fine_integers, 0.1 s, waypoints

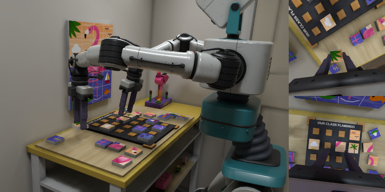R 528 -28 81, 21 -1 -98, -5 -100 0, 64. L 590 223 77, 0 0 -100, -92 39 0, 48. Base. Camera -92 993 455, 44 -86 -24, -88 -47 6
52823,-2824,8141,31209,-726,3293,6359,59016,22288,7722,-17403,26149,42,4822,0,0,0

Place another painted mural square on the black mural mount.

52361,-5327,8185,31126,-256,3781,6359,59327,20632,7875,-20345,23935,51,4646,-72,0,0
